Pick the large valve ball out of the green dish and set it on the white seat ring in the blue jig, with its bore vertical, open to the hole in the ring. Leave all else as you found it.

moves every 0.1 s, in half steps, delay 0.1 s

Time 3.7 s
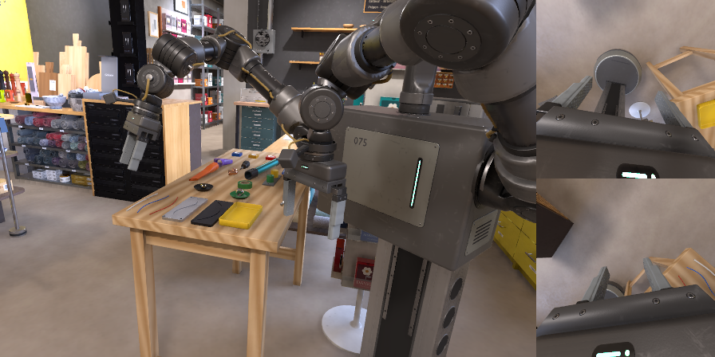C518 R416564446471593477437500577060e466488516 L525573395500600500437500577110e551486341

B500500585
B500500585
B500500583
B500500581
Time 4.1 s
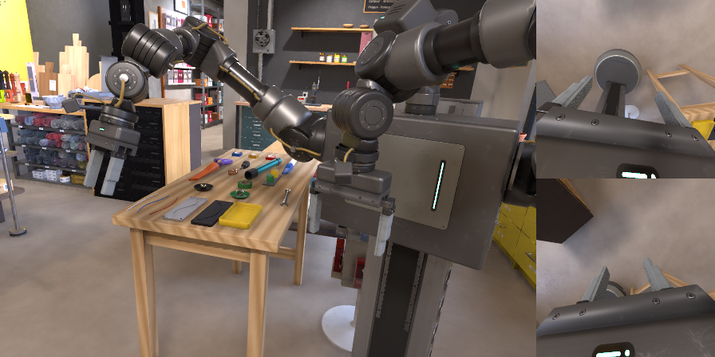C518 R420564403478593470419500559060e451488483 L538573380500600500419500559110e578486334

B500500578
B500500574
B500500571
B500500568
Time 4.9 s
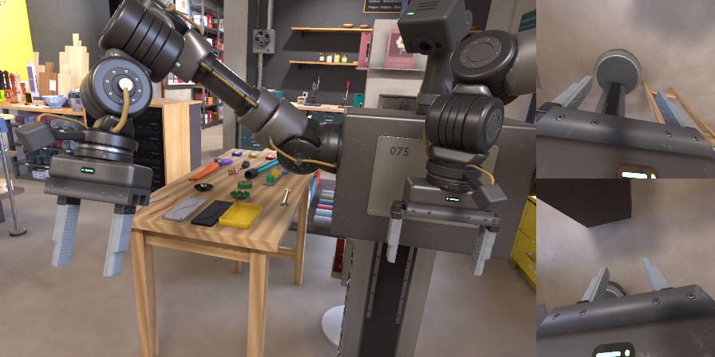C518 R451564336492593464402500520060e446488422 L568573364500600500402500520110e623486339

B500500543
B500500538
B500500533
L498500501 B500500528
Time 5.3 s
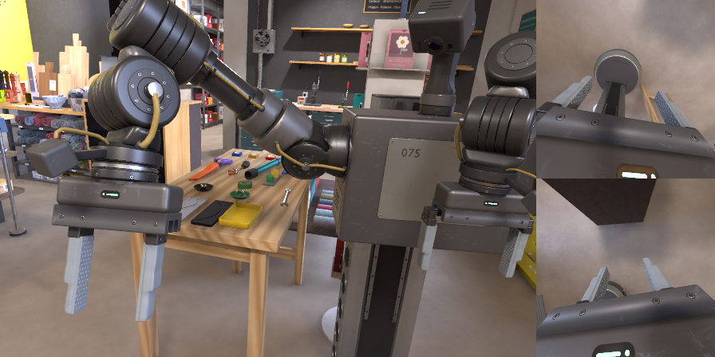C518 R466564319497593463400500507060e450488403 L578573362500600500400500507110e636486345

B500500521
R499500503 B500500516
R497500503 B500500509
B499500504
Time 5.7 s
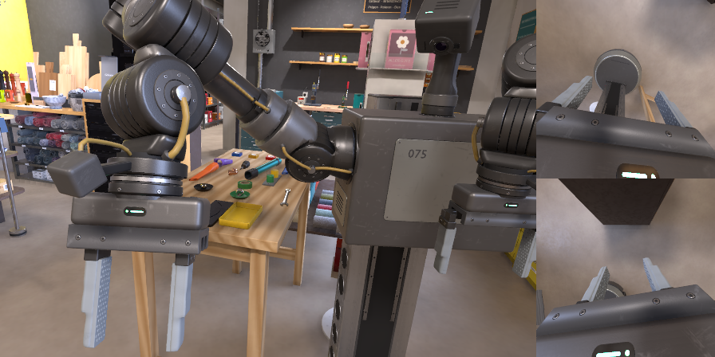C518 R474564311499593463400500501060e453488394 L584573362500600500400500500110e642486348

B492500500
B479500500
B465500499
B454500500
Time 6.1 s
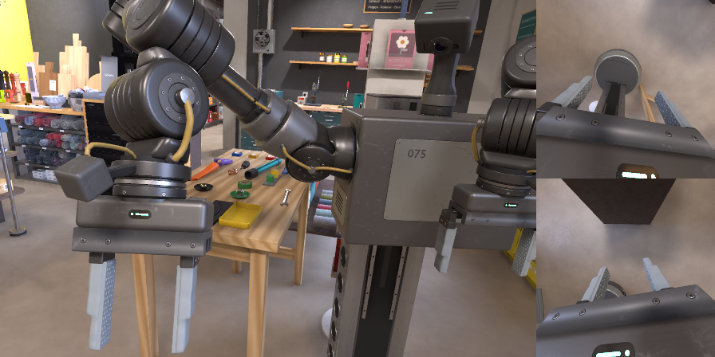C518 R475565313500593463400500500060e453488397 L584573364500600501400500500110e643486353

B444500500
B439500500
B438500500
B440500500
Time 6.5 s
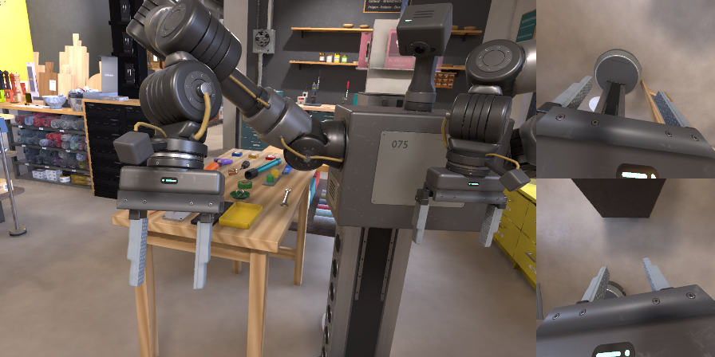C518 R475564337500593463400500500060e453488420 L584573388500600500400500500110e643486375

L500500500 B447500500
B454500500
B466500500
B480500500
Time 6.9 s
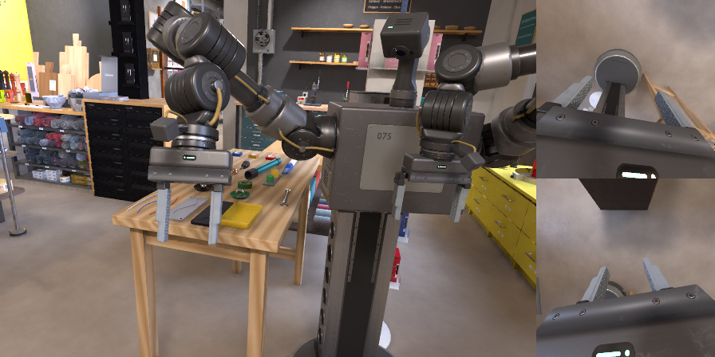C518 R475564360500593462400500500060e452488443 L584573412500600500400500500110e643486398

hold
B500500495
B501500488
B500500479
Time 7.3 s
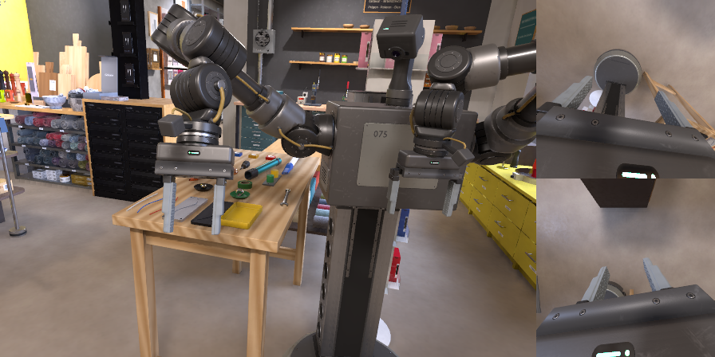C518 R474564365500593463400500500060e452488448 L584573416500600500400500500110e642486403

R498496507 B500500472
R498496507 L497498505 B500500464
B500500458
R499502498 B500500452
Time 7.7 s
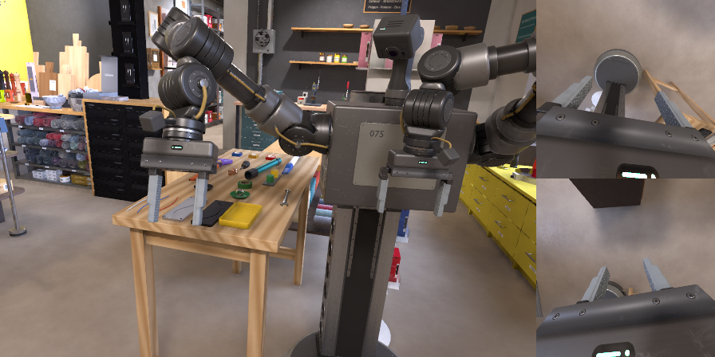C518 R464564375497593463400500508060e449488459 L577573417500600500400500508110e635486399

R498500501 B500500447
B500500441
B500500435
B500500430
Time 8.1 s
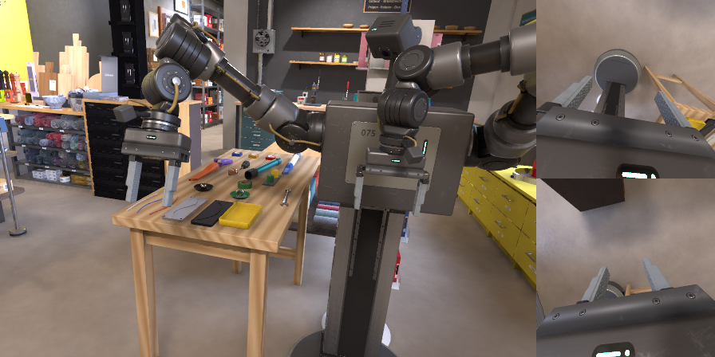C518 R447564396491593464403500524060e445488482 L565573420500600500403500523110e619486393

B500500427
R501500502 B500500423
L501500502 B500500420
B500500418
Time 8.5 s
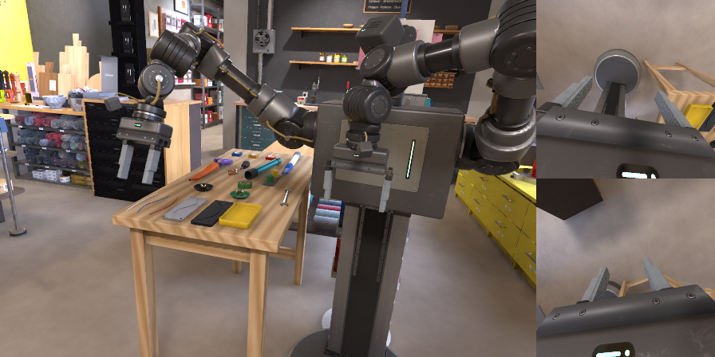C518 R428564429483593467410500544060e446488514 L549573427500600500410500544110e596486389

B500500415
B500500415
B500500416
B500500415
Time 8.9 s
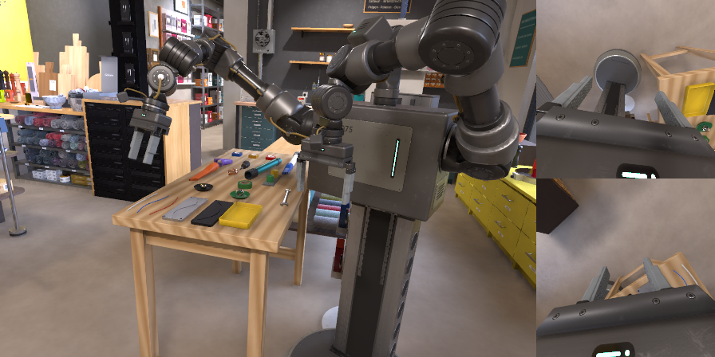C518 R417564471476593472424500565060e455488549 L533573439500600500424500565110e570486390

B500500416
B500500418
B500500420
B500500424
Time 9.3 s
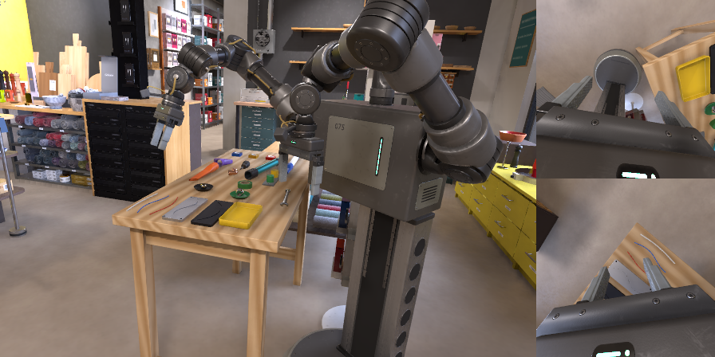C518 R417564515469593479443500582060e472488581 L521573454500600500442500582110e544486398

B500500426
B500500430
B500500436
R499500498 B500500441
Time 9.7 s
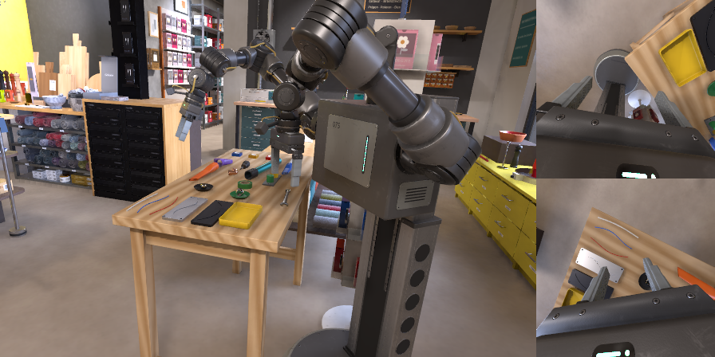C518 R425564552465593486462500592060e493488604 L514573470500600500462500592110e524486411

B500500447
B500500453
B500500460
B500500467
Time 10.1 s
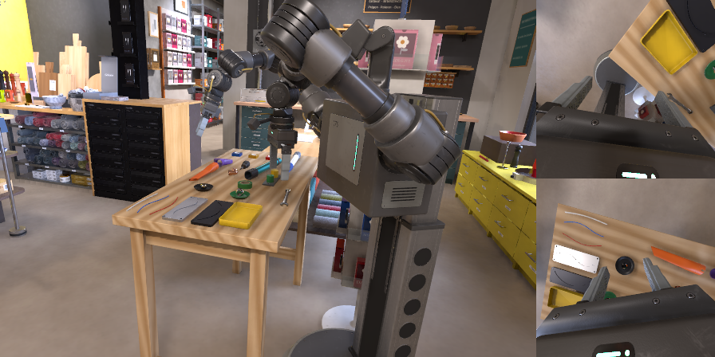C518 R436564578464593492477500597060e512488618 L511573483500600500477500597110e511486422

R499498496 B500500473
B500500481
B500500489
R499500496 L501500496
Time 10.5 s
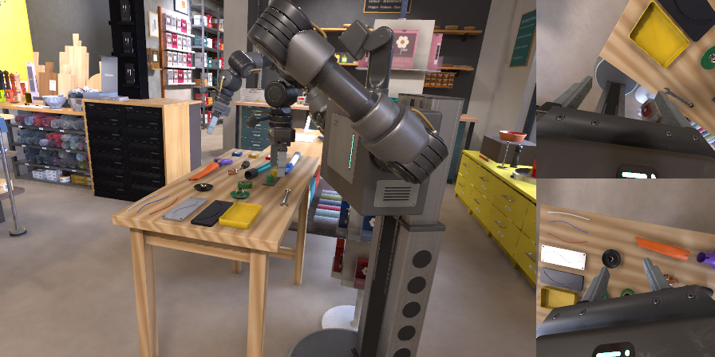C518 R443564590463593495485500599060e522488624 L510573489500600500485500599110e505486429

hold
hold
hold
hold
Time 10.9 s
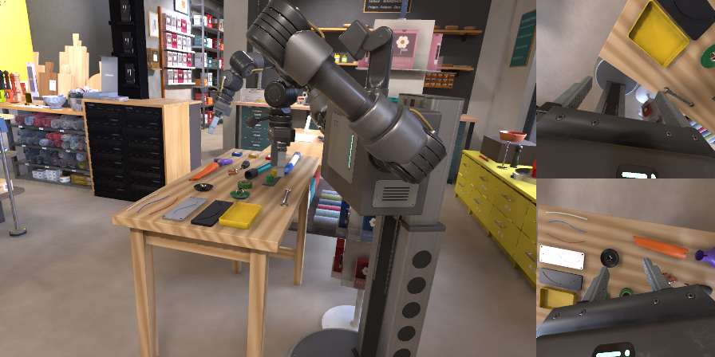C518 R444564591463593495486500599060e523488624 L510573489500600500486500599110e505486429

R502500499500498500500
R510502491499492498500
R524508482497482499500
R540518469493466498500
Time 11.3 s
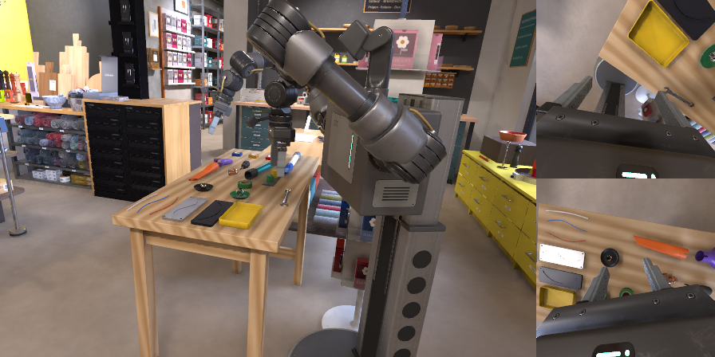C518 R445564590464593494484500599060e523488624 L510573490500600500486500599110e505486429

R556530459491450499500
R563538453489440499500
R562544451488438502500
R558546452487436504500
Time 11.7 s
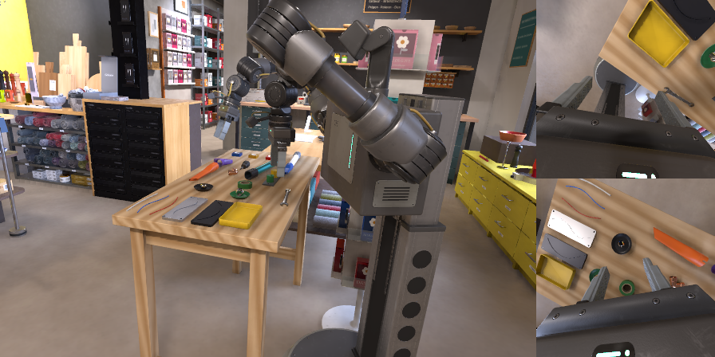C518 R455570582469592478454505588060e528495631 L510573490500600500486500599110e505486429

R557550453485436507500
R555554456483438512500
R556560457481440514500
R552562459480442517500
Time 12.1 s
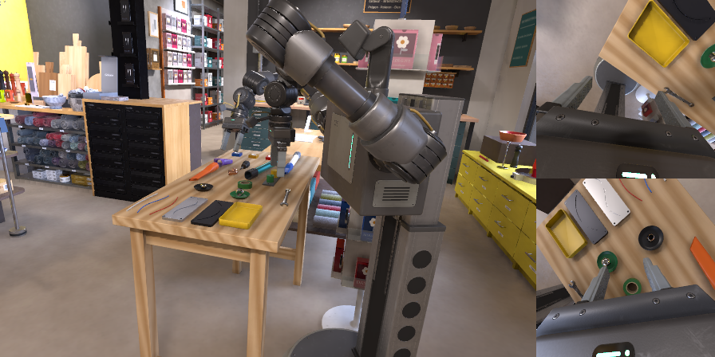C518 R467580572479588457419509558060e531508640 L510573489500600500486500599110e505486429

R551566461480444517500
R544568465482452516500
R533562473484462516500
R520548483490478509500
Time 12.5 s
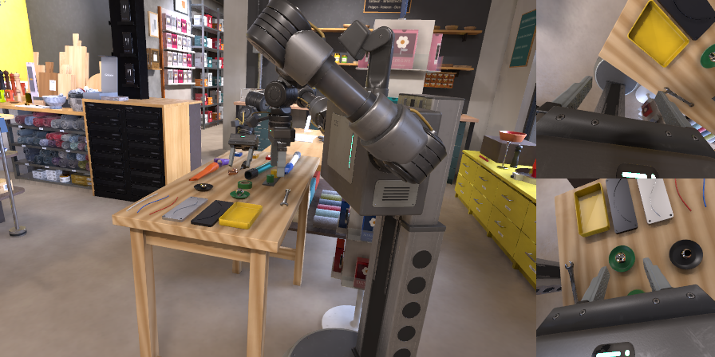C518 R477594565489579439403504522060e533523645 L510573490500600500486500599110e505486429

R512534492
R505516496
hold
R500500500
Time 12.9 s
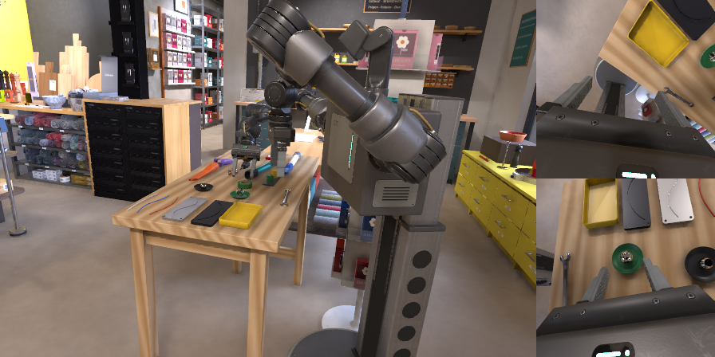C518 R480601562492576435401500512060e532527646 L510573490500600500486500599110e505486429

hold
hold
R499506490500500500478
R495516478
R494528468500502500500
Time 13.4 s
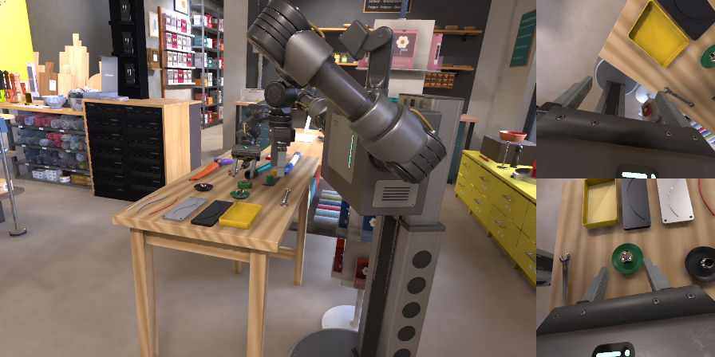C518 R480602562492576435401500512060e531526645 L510573490500600500486500599110e505486429

R494536466498504501500
R497540470498504501500
R498540480
R498534488501502502500
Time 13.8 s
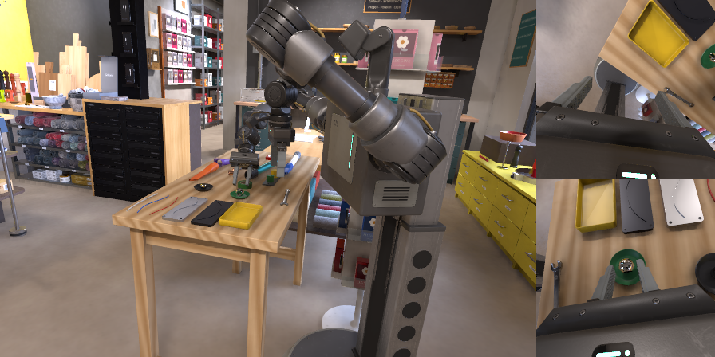C518 R479609555491575435401500514038e522524641 L510573489500600500486500599110e505486429

R498526494
R501518496
R499510498
R500506500
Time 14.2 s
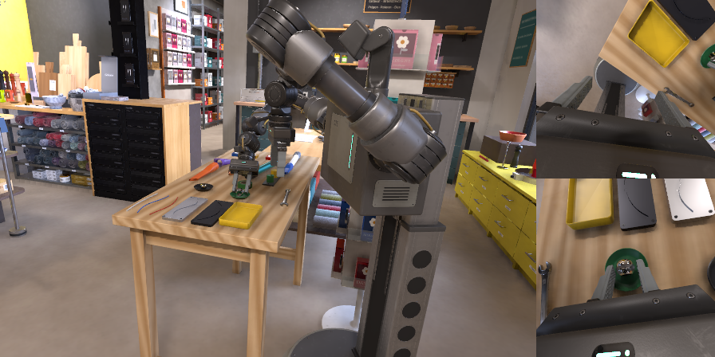C518 R478615553490575435401500515038e517525639 L510573490500600500486500599110e505486429

hold
hold
hold
R502498499500500500462
hold
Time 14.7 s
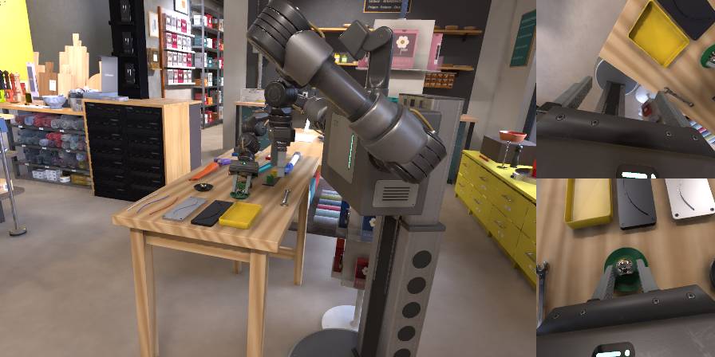C518 R478616553490575435401500515038e517526639 L510573490500600500486500599110e505486429

R500500500
hold
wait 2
R500496500
R500488500
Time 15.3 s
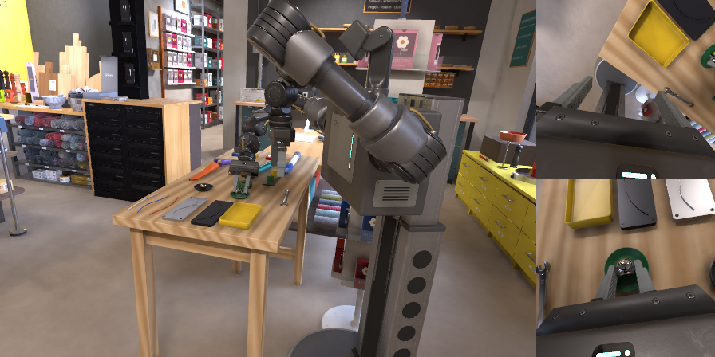C518 R478615553490575435401500515031e517526639 L510573489500600500486500599110e505486429

R500472500
R500456500
R500446500
R501444497
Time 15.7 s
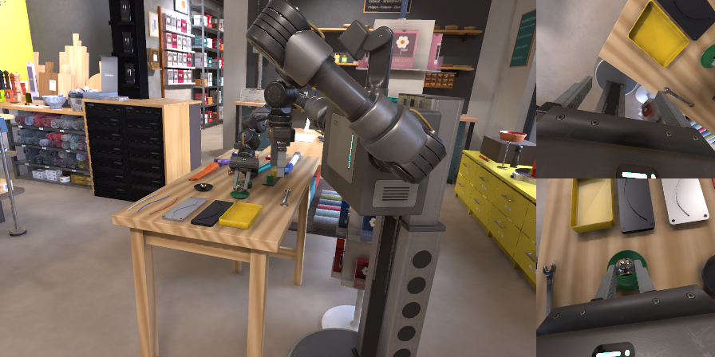C518 R478610554490575435401500515031e520524640 L510573490500600500486500599110e505486429

R501450497e521490508
R499464498
R500478500
hold
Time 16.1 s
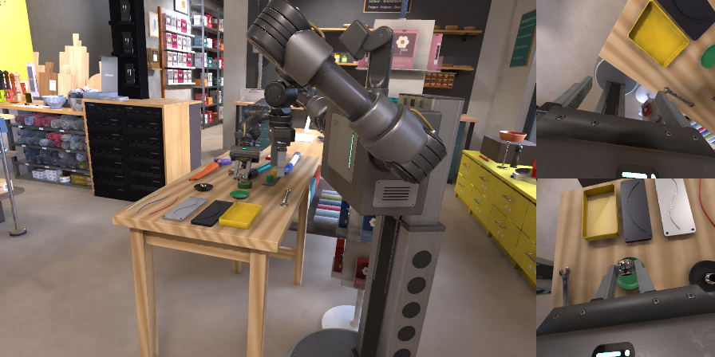C518 R478600553490575435401500515031e524521642 L510573489500600500486500599110e505486429

hold
hold
R498494515503500501500
R497490537508500504500
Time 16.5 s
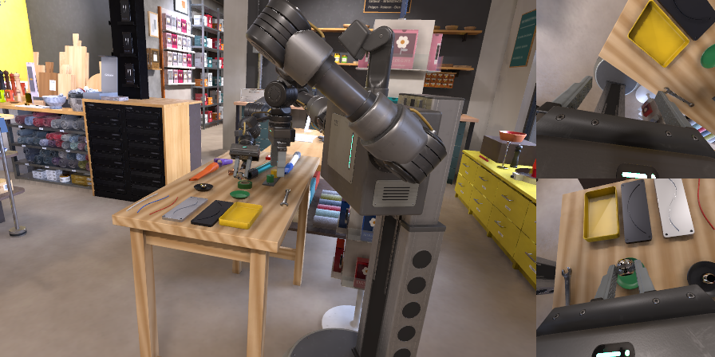C518 R478599553490575435401500515031e525521642 L510573490500600500486500599110e505486429

R493484571513498508500
R491480599520496511500
R489478619527494513500
R489480627531494513500
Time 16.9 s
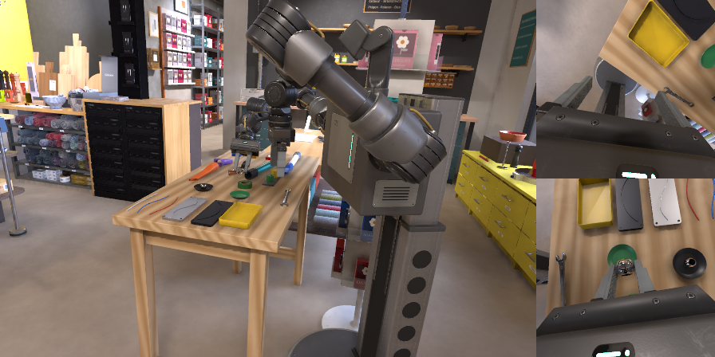C518 R477596566487580441401493513031e534525646 L510573489500600500486500599110e505486429

R487482628534494515500e533564517
R488484623534494515500e518566509
R494490590524494509500
R498494553516496503500
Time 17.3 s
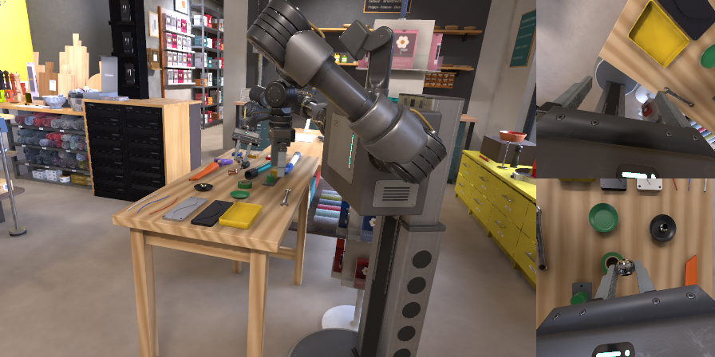C518 R475592592480589458402481506031e542538650 L510573489500600500486500599110e505486429

R499498532511498503500
R498496526509498503500
R495496523509498503500e507474502
R496496528509498501500e518444503
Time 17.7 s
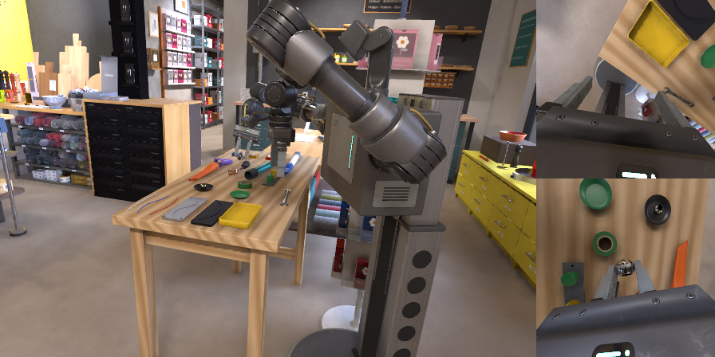C518 R474591600478591466403478502031e542542650 L510573489500600500486500599110e505486429

R499494532508500504500e523448499
R501496529508500504500e518464498
R500496527508500504500e513466496
R495496545512496505500e517450495
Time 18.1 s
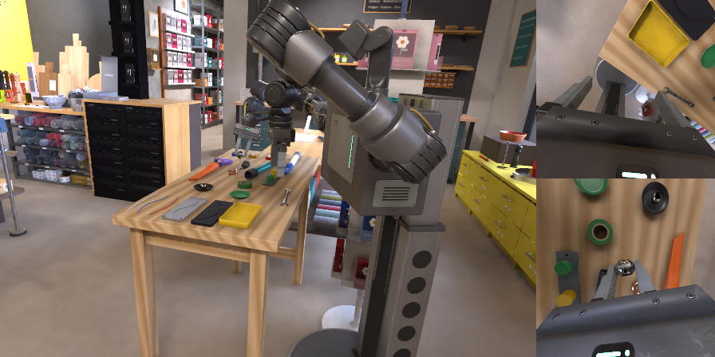C518 R474591606477593471403476500031e546532650 L510573489500600500486500599110e505486429

R490494583523494507500e526416488
R490490614535492510500
R489488627539490511500
R488492629541490510500
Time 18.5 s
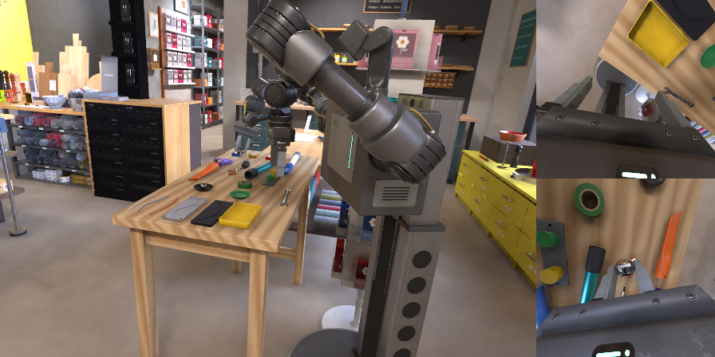C518 R472590622474595484404472492031e550518648 L510573490500600500486500599110e505486429

R487496634542490508500
R489498631544492507500
R489498631544492507500
R488502629545490505500e498504501
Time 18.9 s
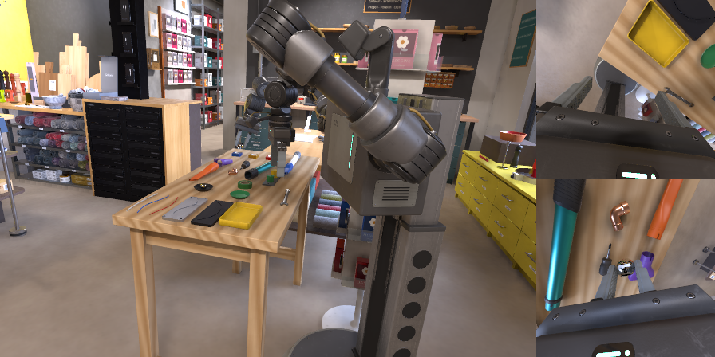C518 R470589649468594509407471477031e552513647 L510573490500600500486500599110e505486429

R488506629547490502500e492510502
R488510629546492500500e489514504
R488514629546492500500
R489522625546492498500
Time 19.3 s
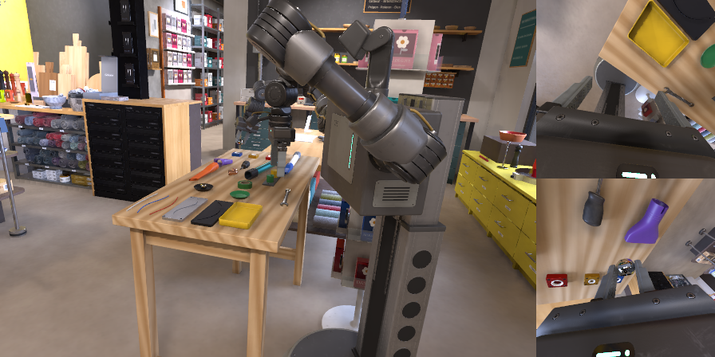C518 R468590676465587536410479463031e551514647 L510573490500600500486500599110e505486429

R490530623547494498500
R488538610543494497500
R490548595537496497500
R494548569527498498500
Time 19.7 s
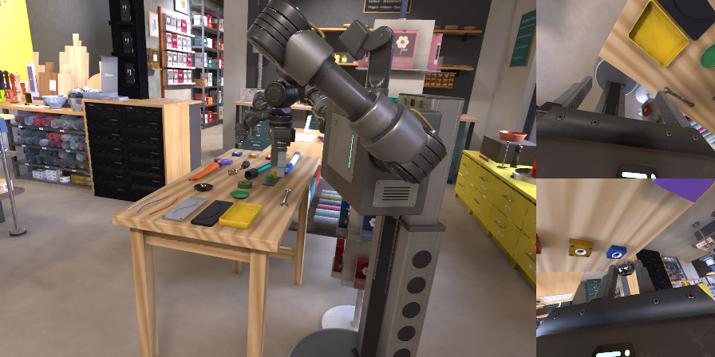C518 R466595701465573559411494454031e547521648 L510573489500600500486500599110e505486429

R498540540
R497524518
R499512503
hold
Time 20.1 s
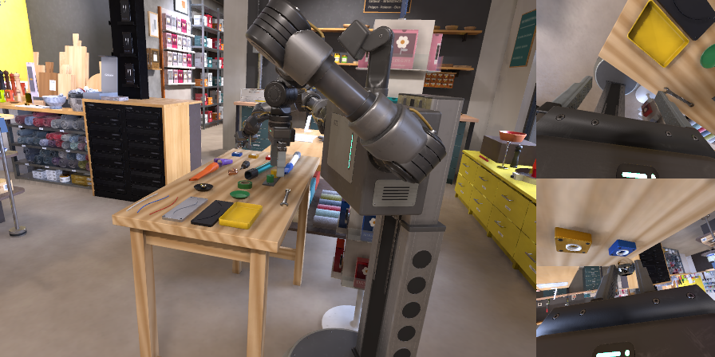C518 R465604712465566567412501453031e544530650 L510573490500600500486500599110e505486429

hold
hold
R496500508
R493502517
